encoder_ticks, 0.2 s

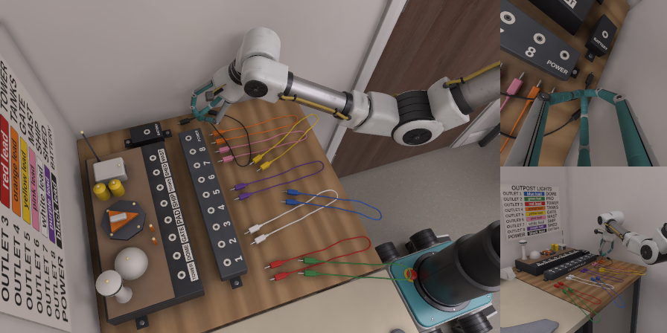R joints 29 12 21 77 -2 -78 65, 651 -571 31, 45 -25 -86, -4 -97 26, 0, tips 0 -4 200, 4 3 201, -4 4 201. Torso joints 423. Base. Camera 756 39 802, -20 -47 -86, -95 32 5
2382,2189,2282,2929,2020,1165,2788,0,0,-4,200,4,3,201,-4,4,201,423,0,0,2048

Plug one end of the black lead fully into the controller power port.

2373,2185,2285,2946,2019,1157,2787,2,0,5,197,-8,-4,196,7,-4,196,423,0,0,2048
